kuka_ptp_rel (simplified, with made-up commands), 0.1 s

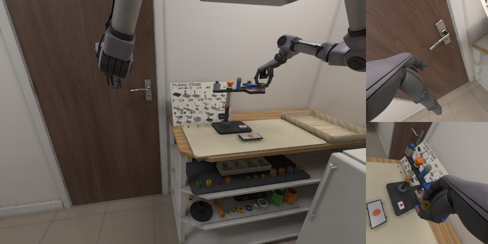R joints -5 41 112 55 -68 -22, 443 -378 301, 0 -1 -100, 82 58 -1, 29, tips 15 25 124, 22 68 125, 5 68 125, -11 40 65, -27 38 58. L joints 21 21 79 22 -64 -4, 592 424 272, 0 0 -100, -100 0 0, 96, tips 15 12 123, 26 -105 124, 5 -106 125, -16 -106 122, -40 -102 103. Torso joints 788. Base. Camera -417 247 471, 91 -18 -38, -19 -98 1

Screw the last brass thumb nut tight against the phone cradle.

R: PTP_REL {A1 4.51, A2 -1.26, A3 -4.39, A4 4.70, A5 -7.93, A6 -12.44}
L: PTP_REL {A1 -0.05, A2 0.00, A3 0.05, A4 0.00, A5 0.00, A6 0.02}
